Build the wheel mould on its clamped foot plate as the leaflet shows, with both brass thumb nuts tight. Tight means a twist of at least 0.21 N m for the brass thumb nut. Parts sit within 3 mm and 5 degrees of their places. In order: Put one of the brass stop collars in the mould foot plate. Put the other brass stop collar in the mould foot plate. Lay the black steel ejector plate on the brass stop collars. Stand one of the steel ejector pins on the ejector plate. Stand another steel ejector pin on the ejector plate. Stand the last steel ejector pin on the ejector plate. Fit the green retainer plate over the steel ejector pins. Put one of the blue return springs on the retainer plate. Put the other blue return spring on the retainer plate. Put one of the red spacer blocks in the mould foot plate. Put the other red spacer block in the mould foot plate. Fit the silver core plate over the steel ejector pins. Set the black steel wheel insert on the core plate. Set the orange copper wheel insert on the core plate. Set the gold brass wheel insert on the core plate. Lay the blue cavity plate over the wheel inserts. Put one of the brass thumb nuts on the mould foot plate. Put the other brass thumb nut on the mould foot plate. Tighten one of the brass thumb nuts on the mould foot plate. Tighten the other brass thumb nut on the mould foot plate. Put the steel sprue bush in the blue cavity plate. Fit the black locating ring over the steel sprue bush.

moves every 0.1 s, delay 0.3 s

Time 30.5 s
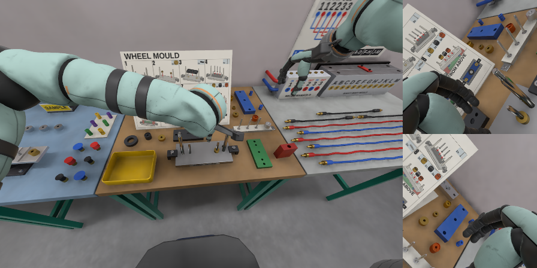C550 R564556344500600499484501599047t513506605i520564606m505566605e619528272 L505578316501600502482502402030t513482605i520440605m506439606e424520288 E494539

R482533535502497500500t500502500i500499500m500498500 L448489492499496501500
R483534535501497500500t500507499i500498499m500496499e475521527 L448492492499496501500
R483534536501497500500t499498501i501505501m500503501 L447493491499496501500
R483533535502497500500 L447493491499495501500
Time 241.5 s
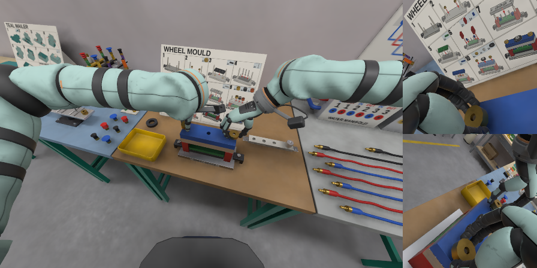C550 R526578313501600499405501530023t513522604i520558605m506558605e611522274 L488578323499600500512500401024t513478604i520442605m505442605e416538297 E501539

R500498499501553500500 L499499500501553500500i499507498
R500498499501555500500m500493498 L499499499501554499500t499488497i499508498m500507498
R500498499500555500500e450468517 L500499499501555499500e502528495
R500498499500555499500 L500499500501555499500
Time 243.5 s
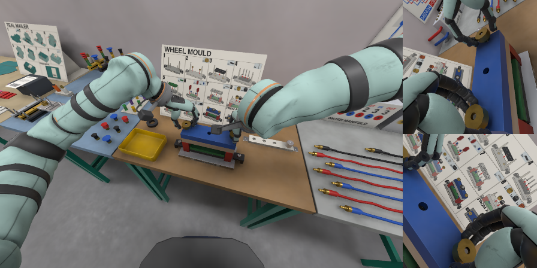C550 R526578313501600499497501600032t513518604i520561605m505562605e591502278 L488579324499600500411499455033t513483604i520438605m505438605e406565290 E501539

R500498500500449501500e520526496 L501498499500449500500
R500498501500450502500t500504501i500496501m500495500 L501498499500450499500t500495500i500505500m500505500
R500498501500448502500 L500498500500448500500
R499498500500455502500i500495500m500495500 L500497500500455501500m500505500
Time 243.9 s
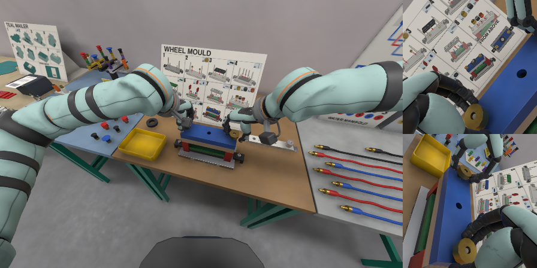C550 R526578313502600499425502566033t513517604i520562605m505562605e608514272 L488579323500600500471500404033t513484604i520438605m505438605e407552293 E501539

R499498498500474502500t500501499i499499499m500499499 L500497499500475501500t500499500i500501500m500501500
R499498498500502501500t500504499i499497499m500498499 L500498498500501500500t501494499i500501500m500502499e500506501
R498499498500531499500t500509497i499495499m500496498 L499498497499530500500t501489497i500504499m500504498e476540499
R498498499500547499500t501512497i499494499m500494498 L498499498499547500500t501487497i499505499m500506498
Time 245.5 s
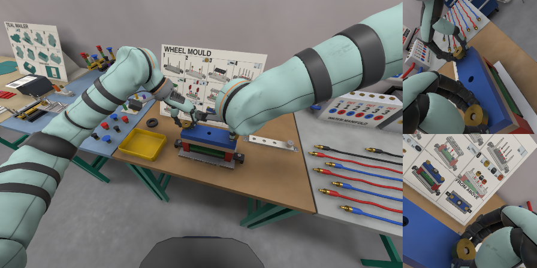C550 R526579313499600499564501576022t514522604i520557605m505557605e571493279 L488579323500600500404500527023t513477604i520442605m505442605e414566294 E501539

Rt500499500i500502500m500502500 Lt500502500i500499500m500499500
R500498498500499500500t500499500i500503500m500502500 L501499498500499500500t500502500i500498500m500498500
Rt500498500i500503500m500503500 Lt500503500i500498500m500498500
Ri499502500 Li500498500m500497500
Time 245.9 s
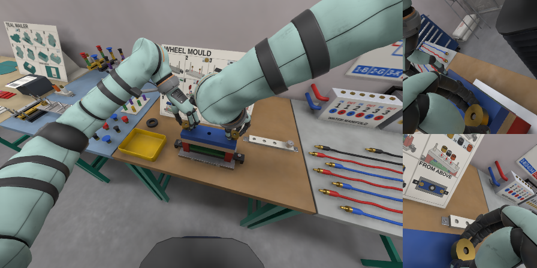C550 R526579313500600499583501556025t513521604i520558605m505558605e562490277 L488579323500600500414500551025t514479604i520441605m505441605e418563296 E501539

R501499499t500497500 Lm500498500
Rm500501500 Lt500502500i500499500
Rt499497500i500501500 Lt499502500i500499500
Rm500501500
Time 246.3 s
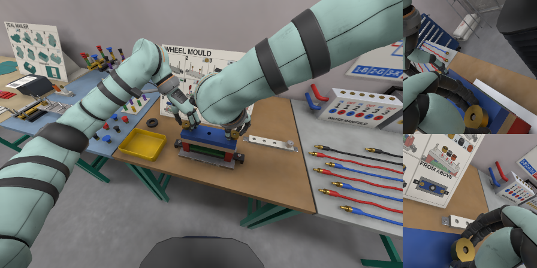C550 R526579313500600499582501557030t513519604i520561605m505562605e562490277 L488579323500600500414500550031t514482604i520439605m505438605e418563296 E501539

Li500499500
L501498499
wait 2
R500499499500476500500 L501499498500477500500
R500499499500453500500 L501499499500454500500e476514487
R501498498501446501500 L500498499500447500500
R502498498501446501500 L501498498500446499500e476501488
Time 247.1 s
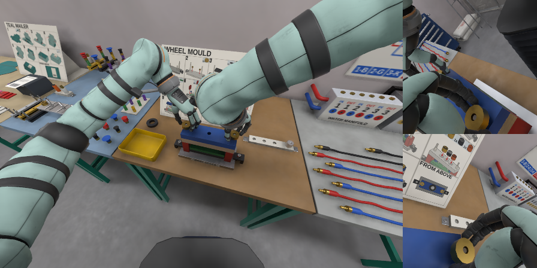C550 R526579313500600499582501557034t513516604i520562605m505563605e562490277 L488579323500600500414500550033t513484604i520438605m505438605e418563296 E501539

R502499499500446501500 L501498498501446499500
R501499500500445501500 L501498499501446499500e490485498
R501499499501445501500 L501498499500446499500
R501499499500446501500 L500498498500447499500
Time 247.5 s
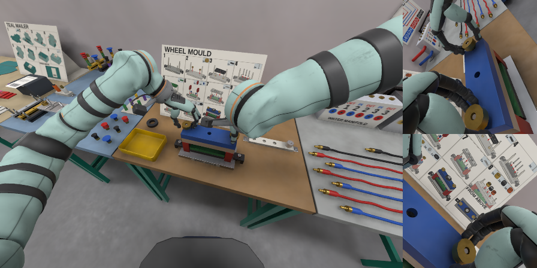C550 R526579313500600499510501600034t513516604i520562605m505563605e593503278 L488579323499600500406499467033t513484604i520437605m505438605e405564290 E501539

R501498499500448501500 L500498499500448499500
R500497500501449502500t500502500m500499500e516528499 L500498499500450499500t500499501i500501500m500502500
R500498501501448502500t500505500i500496500m500495500 L500498499500449500500t500496501i500505500m500505500
R500499501500448501500 L501498499500448500500m500505500
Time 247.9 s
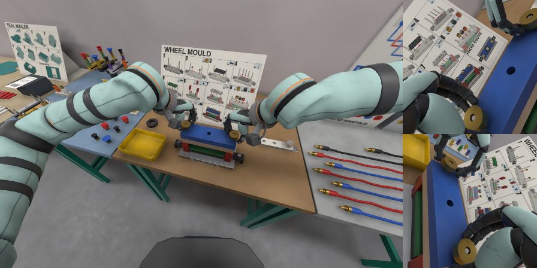C550 R526579313502600498441502581034t513516604i520562605m505563605e607513273 L488579323500600500451500413033t513484604i520437605m505438605e406555292 E501539

R499498499500463502500t500504500m500495500 L500497499500463500500t500495500i500505500m500504500
R499498498500484502500t500503500i500496500 L499497499500484501500t500497499i499500500m500501499
R498498498500513500500t500503499i500499500m500498499 L499498497499513501500t501493498i499501499m500503498e491520501
R498499498499539499500t501508498i500497499m500496498 L499498497499539500500t501490497i499502499m500504498
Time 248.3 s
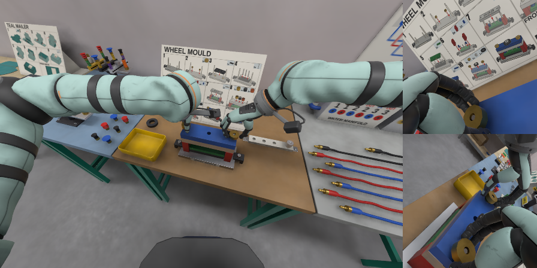C550 R526579313501600500400501509026t513520604i520559605m505559605e610526276 L488579324500600501533501405027t513481605i520442605m505441606e422530297 E501539

R499499498499550499500t501512497i499496499m500494498 L498499499500550500500i500503499m500506498
R499498498500551500500 L498499499501551500500t500491498i500504499m500507498
R499498499501551500500i499495499m499493498 L499498499500551500500t499490498i500505499m500507498
R500498499501553500500t502511498m499492498 L500499500500553500500e483543486
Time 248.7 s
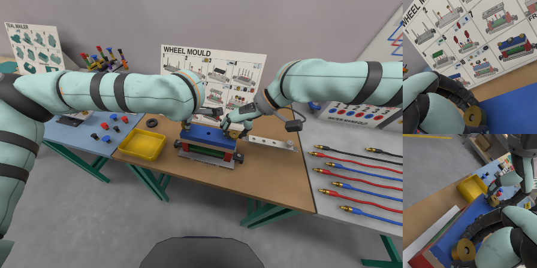C550 R526579313501600499408501539023t513522604i520558605m506558605e611519272 L489579323500600499502499400024t514478604i519442605m505441605e413545296 E501539

R500498499501555500500 L499499500500555499500t499488497i499506499m500508498
R499498499501556500500t501511497i499494499 L499499500500555499500m500507498
R500498499501555499500e441466514 L500499500500555499500t499487497e511518502
R500498499500555499500 L500498500500555499500
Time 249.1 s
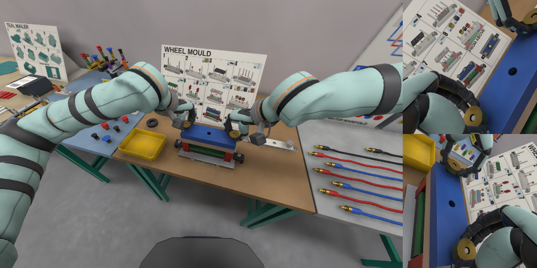C550 R526579313500600499463501593022t513523604i520558605m505558605e601509276 L488579323499600500430499429023t514479604i520443605m505442605e405562290 E501539

R500498499500555499500 L501499500500555500500e527502512
R501498499500555499500t500510497 L501499499500554500500t498489497
R501498499501542499500t500505499i500497500m500496499 L502498499500541500500t499495499i500503500m500503499
R501498498501522499500t500501500i500501500m500501500e473492496 L502498499500521500500t500501500i501500500m500501500
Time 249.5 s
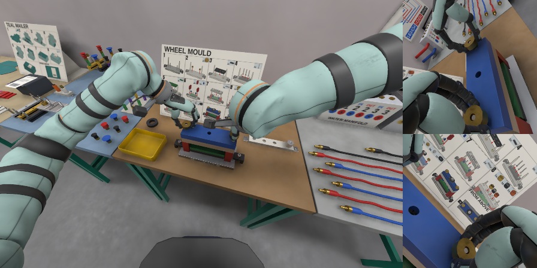C550 R526579313499600499535502594022t513523604i520558605m505558605e583498279 L488579323500600500400500494023t514478604i520443605m505443605e409566291 E501539

Rt500499500 L502499499500507500500t500501500i500499500m500499500
R501498498500500499500t500499500i500502500m500502500 L501499499500501500500t500502500i500498500m500498500
R501499499500484500500t500498500i500502500m500502500 L501498498500485501500t500502500i499497500m500497500
R501499499500462500500t500497500i500504500m500504500 L501498498500462501500t500503500i500496500m500496500e481511490
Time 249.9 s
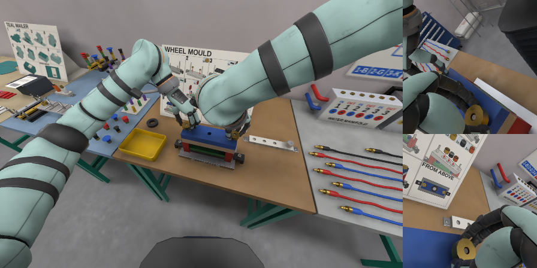C550 R526579313499600500582501557023t513522604i520558605m505558605e563491277 L488579323501600500414500550024t514479604i520442605m505442605e418564296 E501539

R501498498500450500500t500497500i500503500m500503500 L501498499500449500500i500498500
R501498498500446501500i500501500 L501498499500447499500t500502500
R501499499500445501500t500498500 L501499499500447499500t499502500e479496490
R501499500501445501500t499498500 L501499499500446499500t499501500i500499500
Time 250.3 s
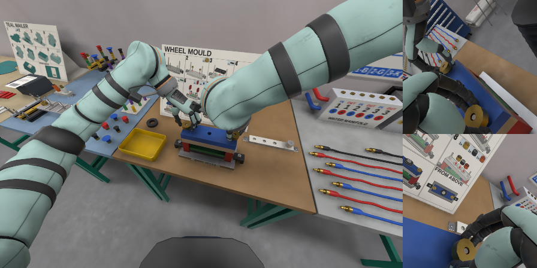C550 R526579313500600499564501577029t514520604i520561605m505561606e570492278 L489579323499600500403499526030t514482605i520439605m505439605e414566294 E501539

R501499500501446501500 L500498499501446499500e495481502
R502499499500446501500i500501500 L500498498501446500500
R502499499500446501500 L500498499500447499500
R500498500501449501500 L501497499500450499500
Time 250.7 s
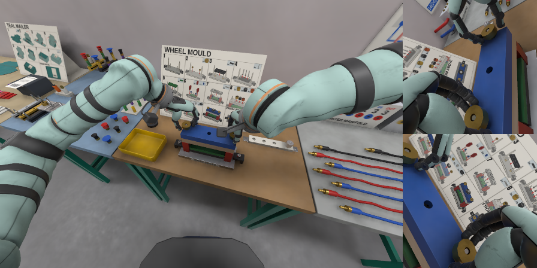C550 R525579313501600499487501599032t513517604i520562605m505563606e597506277 L488579324499600500415499447033t514484605i520438605m505438605e405563290 E501539

R500498501500450501500t500505500i500495500m500495500e511529505 L501498499500450500500t499495500i500505500m500505500
R500498501500448501500 L500498499500448500500
R499498500500455502500i500495500m500494500 L500497499500455500500t499495500i500505500m500505500
R499498499500474502500t500501500i500499500m500499500 L499497499500474501500t500499500i500500499m500501500
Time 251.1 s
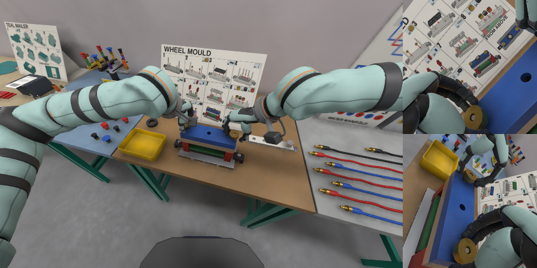C550 R526579313502600500419502559034t513517604i520563605m505563606e610516272 L488579323500600500479500402034t513484605i520437605m505438605e410548295 E501539

R499498498500501501500t500505499i500498500m500498499 L499498498500501500500t501494499i500501500m500502499e500506501
R499499498499530500500t500510498i499496499m500496498 L500498498499530500500t502488497i499503499m500504498e475542500
R498499498499547499500 L499499498499547500500t502487496i499504499m500505497
R499498498500551499500t501510497i499495498m500494497 L498499499500551500500t501488497i499507499m500509498
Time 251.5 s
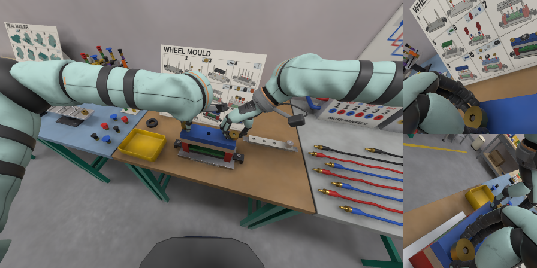C550 R526579313500600500400500502026t513520605i520559606m505558606e610527276 L488579323500600501539501408026t512480605i520442605m505441606e423529297 E501539

R499498499500551500500m500495498 L498499500501551500500m500508498
R499498499501552501500t502512497i499493499m500492498 L498499500501553500500t498490497
R499498499501554500500i499493499e467474514 L499499500500554500500t497489497e487537487
R499498499501555499500 L499499500500554499500t496488497i500504499
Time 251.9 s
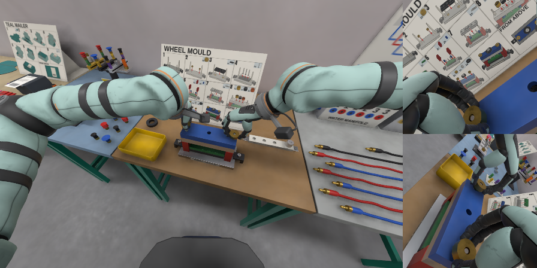C550 R526578313502600499418502558023t512523604i520558605m505558605e611517272 L489578323500600499481499402022t515477604i519443605m505442605e411548295 E501539

R500498500501556499500t502511497 L499499500500555499500e507522498
R500498500501556499500 L499499501500555500500
R500498499500555499500 L500499501499555500500e524505511
R501498499500555499500 L501499500499555500500t495490497m500505498
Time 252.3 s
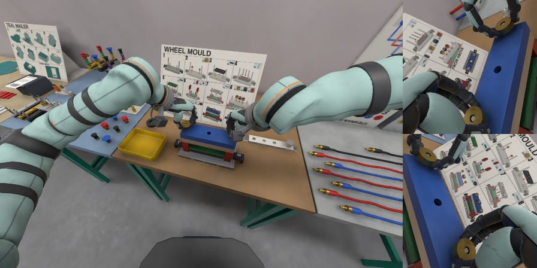C550 R526579313500600499485501599022t512523604i520558605m505558605e598507277 L488579323499600500416500446021t516478604i520445605m505443605e405564290 E501539

R501498499500549499500t501508498i499496499m500495498 L502499500500549499500t496494498i500503499m500504499
R500498498500529499500t500502500i500499500m500499500e464489496 L502498500500530499500t499499500i500501500m500501500
R501498498500511499500t499500500i500501500m500501500 L502499500500512500500t500501500i500499500m500499500
R501498498500502499500t500499500i500501500m500501500 L502499499t500501500i500498500m500499500
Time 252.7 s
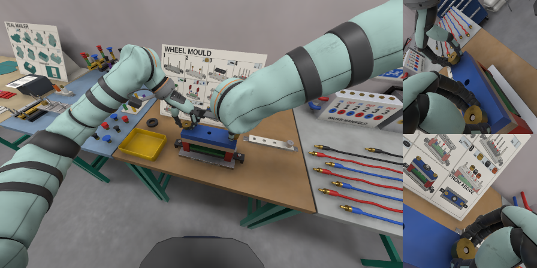C550 R526579313499600500571501570022t514523604i520557605m505557605e567492279 L488579323500600500406500535021t515477604i520444605m505442605e417565295 E501539

R501499499500498500500t500498500i500502500m500502500 L502499499500499501500t500502500i500498500m500498500
R500499499t500498500i500503500m500503500 Lt500502500i500497500m500497500
Rt500496500i500504500m500504500 Lt500504500i500496500m500497500
hold
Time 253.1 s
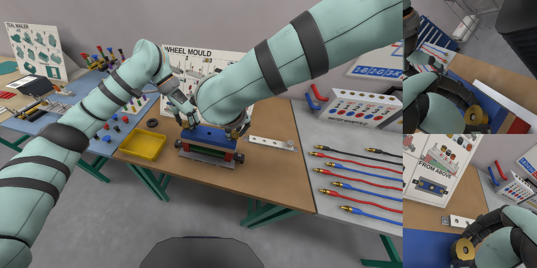C550 R526579313500600500583500556025t513521604i520559606m505559606e562491278 L488579323501600500414500552024t516479604i521442605m505441605e418564296 E501539

Rm500501500
R501498499500493500500 L500498499500493499500t499502500m500499500
R501499499500473500500 L500498499500472500500t498501500
R501499499500454500500 L500498498500454500500e476512487
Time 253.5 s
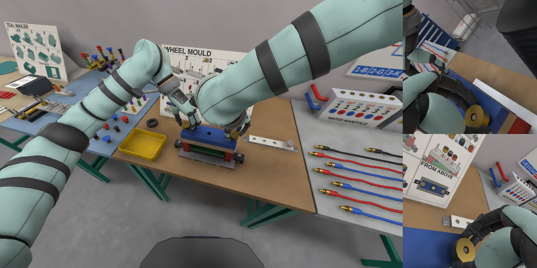C550 R526579313499600500582501558033t513518604i520563606m505563606e563491278 L489579323500600500414500551032t516482604i521438605m505438605e418563296 E501539

R501498498500447500500t499499500i500499500 L501498498500447499500t498500500
R501498498501446501500 L501498498500446499500
R501499499501446501500 L501498499500447500500e484491494
R501499499500446501500 L501499499500447500500
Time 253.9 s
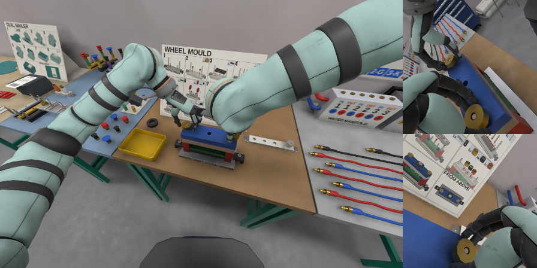C550 R526579313500600499554501584033t513517604i520563606m505563606e574494278 L488579323499600500401499514033t514484604i521438605m505437605e412566293 E501539

R501499500500445501500 L501498499501446499500
R501499500500445501500 L500498499501446499500
R501498499500448501500 L500498498500448499500
R500498500500450502500t500503500i500496500m500497500e515527500 L500498498500450499500t500497500i499503500m500503500
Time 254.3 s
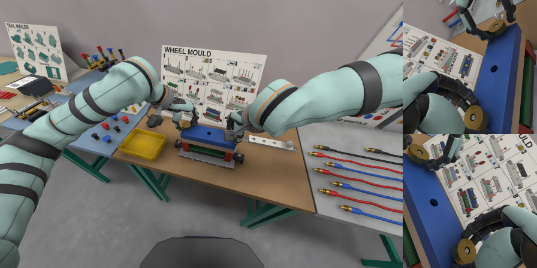C550 R526579313501600499465502594034t512516604i520562606m505563606e604511274 L488579324499600500429499429033t513484604i521438605m505437605e405558291 E501539

R500498501500449502500t500505500i500494500m500494500 L500498499500449500500t500495500i499505500m500505500
R500498501500450502500 L500498500500450500500m500505500
R499498499500466502500t500502500i500498500m500498500 L500497500500467501500t499500500i501500500m500501500
R498498498500489501500t500502499i499497499m500499499 L500497499500489501500t500495499i500502500m500502499
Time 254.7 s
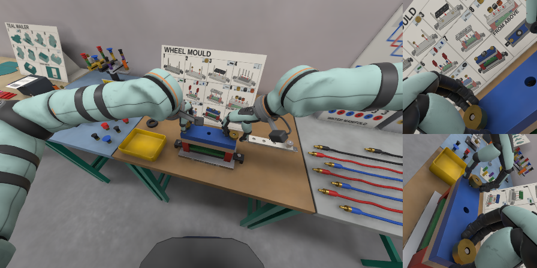C550 R526579313502600500413502549033t512517604i520562606m505562606e611519273 L488579323500600500491500400033t513483604i520438605m505438605e412545296 E501539

R498498498499519499500t501507498i499495498m500497498 L500498497499519500500t501490498i500504499m500504498e484526500
R499499498499543499500t501510498i499494499m500495498 L499498497499543500500t501486497i499507499m500507498
R499498498500551500500t501510498i499494499m500494498 L497499498500550500500m500507498e463562491
R499498498500551500500i499494499 L498499499501551500500m500509497
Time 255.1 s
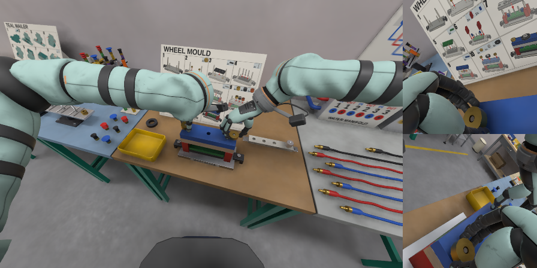C550 R526579313500600500400500503026t513520604i520558606m505559606e610526276 L488579323500600501539501408026t513480604i520441605m505441605e423529297 E501539

R499498499500552500500t502511498i499492498m499492498 L498499500500552500500t498490497i499506498
R500498499501554500500 L498499500500554500500
R500498499501555500500 L498499500500555499500t497489497i499504499m500507498e493534490
R499498499501556500500 L499499501500555499500
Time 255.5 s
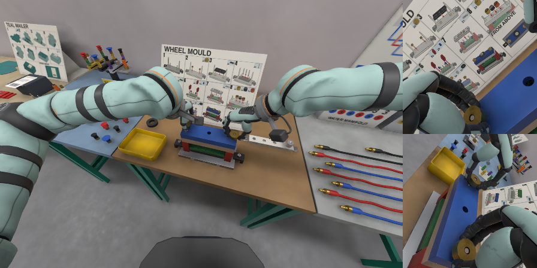C550 R526579313501600499425502566022t512523604i520557606m506558605e610516272 L489579323500600500470500405021t515476604i520444605m505442605e409551294 E501539

R500498499501556499500t500509497 L499499501500555499500e513517502
R500498499501555499500t500508498i499493498m500494498 L499499501500555499500
R500499499501555499500t500507498i499494498 L500499501500555500500t495489497i500504499m500506498
R501498499500554499500t500506499i499495499m500495499 L501499500500553500500t496492497m500505498e531493515
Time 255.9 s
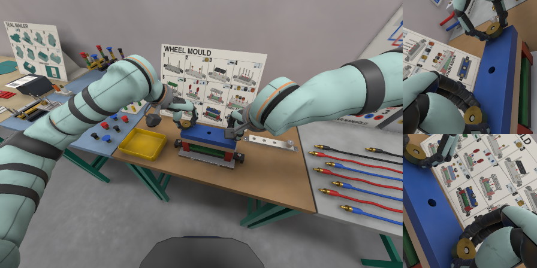C550 R526579313499600498508502600022t513523604i521557605m505558605e588501279 L489579323499600500406499467021t515477604i520445605m505443605e407566291 E501539

R501498498500539499500t500503500i499498500m500498500 L501499500500538499500t498497499i500502499m500502499
R501498498501518499500t501500500i500501500m500501500e476493496 L502499500500518499500t501500500i499500500m499500500
R501498498t500499500i500501500 Lt501501500i499499500m500499500
R501499498500499500500t500498500i500502500m500502500 L502498500500498500500t500502500i499498500m500498500
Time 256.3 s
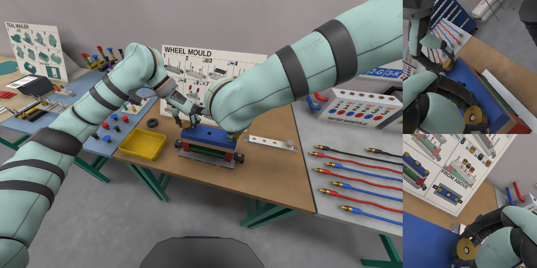C550 R526579313499600499572501569022t513522604i521557605m505558605e568493279 L488579323500600500407500538021t515477604i520445605m505443605e416565295 E501539

R501499499500481500500t500498500i500502500m500502500 L502499500500480500500t499502500i500497500m500497500
R501499499500459500500t500496500i500504500m500504500 L501499499500459500500t499504500i500495500m500496500
R501498499500448500500m500503500 L500498498500449500500t499504500e473509486
R501498498501446501500 L501498498501447500500
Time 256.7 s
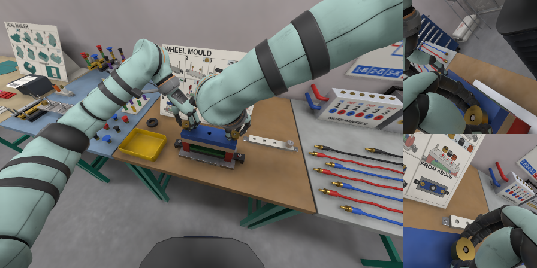C550 R526579313500600500581501558026t513521604i521559606m505560606e563491278 L488579323500600500413501550024t516479604i520443605m505441605e418564296 E501539

R501499499501446501500t500498500i499501500 L501498499501446499500t499502500e481494492
R501499500500446501500 L501498499500446499500t498501500
R502499500500446501500 L501498499500447499500e498479503
R502498499500446501500 L500498499500447499500t498500500
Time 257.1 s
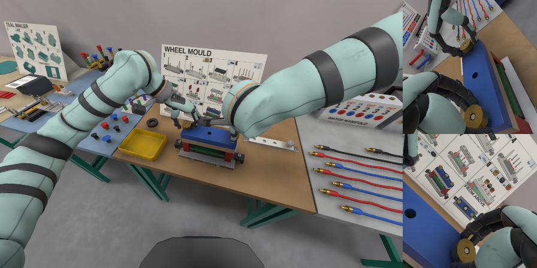C550 R526579313500600499513501599033t513517604i521563606m505563606e592502278 L488579323499600500404499471033t515483604i520438605m505438605e406565290 E501539

R501498499500447501500 L500498499500448499500
R500498500500449502500t500501500i500498500m500498500e518526497 L500498499500449500500
R500498501500450502500t500505500i500494500m500494500 L500498499500449500500t500495500i500504500m500505500
R500499501500448501500i500494500 L501498499500448500500
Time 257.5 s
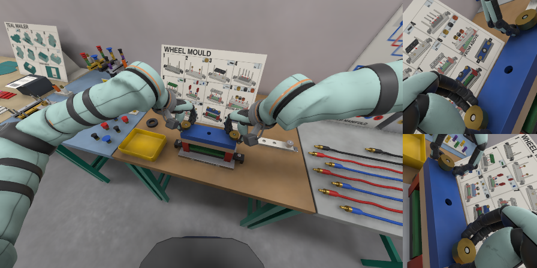C550 R526579313502600499444502583034t513516604i520563606m505563606e606512273 L488579323500600500447500415034t514484604i520438605m505437605e405556292 E501539

R499498500500459502500t500505500i500495500m500495500 L500498499500459500500t500496500i500504500m500505500
R498498499499479502500t500502500i500498499m500498499 L499497499500479501500t500501500i500499500m500501500
R498498498499507500500t500505499i499496499m500497498 L500498498499507501500t500496499i500501500m500502499
R499499498500536499500t500510497i499494498m500495497 L499498497499535500500t500491498i500504499m500504498e472546498
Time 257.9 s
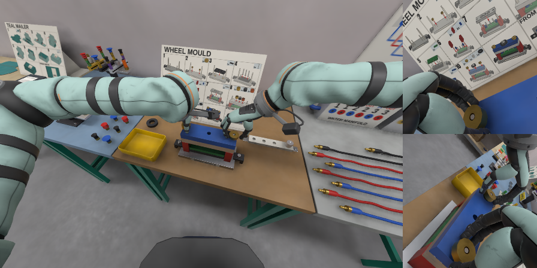C550 R526579313502600500402502519027t513520604i520559606m505559606e611523275 L489579323500600500523500403028t513481604i520441605m505441605e419536297 E501539

R499498498500549499500t501511497 L498498498500549500500t501487497i500506499m500506498
R499498498500551500500t501512497i499492498m500492498 L497499499501551500500m500507498
R499498498500551500500 L499499500501551499500t499490498i499505499m500508498
R499498499501553501500 L499499500500553499500i499505499e480544485
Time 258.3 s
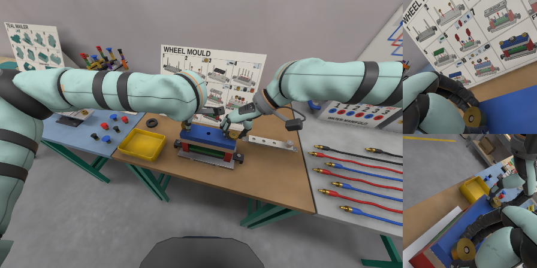C550 R526579313502600499407502536023t513522604i520558605m505558605e611519273 L489579323500600499506499400023t514477604i520443605m505441605e414544296 E501539

R499498499501555500500 L499499500500554500500t498489497
R500498499501555500500 L499499500500554500500
R500498499501555499500 L499499500500555499500e509521500
R500498499500555499500 L500499500500555499500
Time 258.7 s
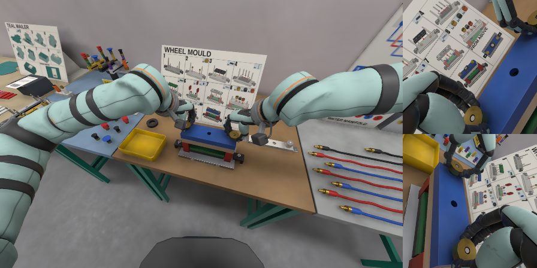C550 R526579313500600498460501592022t512523604i520557605m505558605e602509275 L489579323499600499433499426021t515477604i520444605m505443605e405562291 E501539

R500498499500555499500 L500499501500555499500
R501498499501555499500 L501499500500555500500e531496515
R501498499501546498500t501506499i499496500m500496499 L502499500500545500500t498494499i500502500m500504499
R500498499500526499500t500501500i500499500m500499500e467490496 L502499500500525499500t500499500i500501500m500501500
